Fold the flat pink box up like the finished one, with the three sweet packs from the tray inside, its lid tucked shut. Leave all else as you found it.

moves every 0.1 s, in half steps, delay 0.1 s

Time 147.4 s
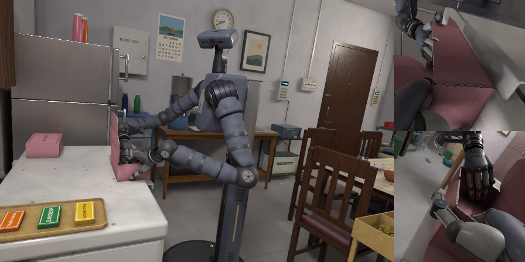C511 R427609551520594474529469409019t589573573i521606624m503609625r488607622l469603602e455561645 L442603500440578482541510409004t514461623i521442623m504441625r488439620l473439610e554582474

L499496498500500507500i499511496m500512495r500502500
hold
Lt504466482
hold
L496498498
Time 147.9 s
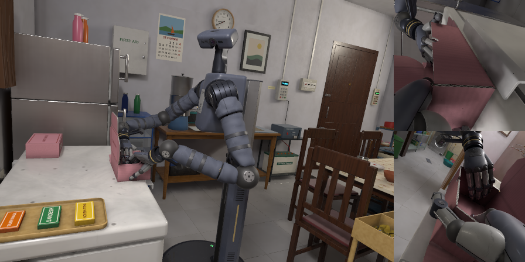C511 R427609550520594474529469409019t589573573i521606624m503610625r488607622l469603602e455561645 L442603500440578481541510409004t514461624i521443623m504442626r488439621l473439610e555582475

Lr500503499
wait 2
L497504499
L497512499
L497518499e511498510
L496522498
L496526498
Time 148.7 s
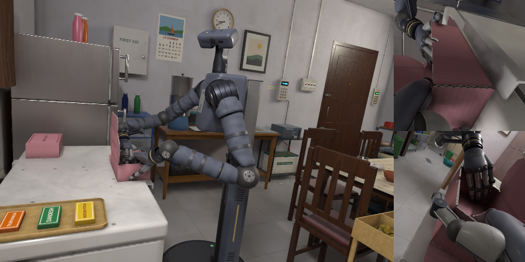C511 R428608551520594474529469409019t589573573i521606624m502610625r488607622l469603602e455561645 L442603500440578481541510410004t514461624i520443623m504442625r488440621l473439610e555582475

L496530498t506465481m500510495l500504499
hold
hold
L496528498
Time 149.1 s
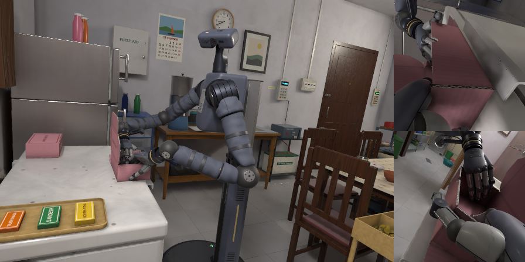C511 R428609551520594474529469409019t589573573i521606624m502610625r488607622l469603602e455561645 L442603500440578481542511410003t513461624i520443623m503442625r488440621l472439610e555582476

hold
Lt507468483i500509496m501509495
L496528498500502507500t506474487i500506497m501508496r500501500l500504499
L496530498t505477490i500504499m501507497l500503499
L496532498502502506500t505480492i500502500m501506498
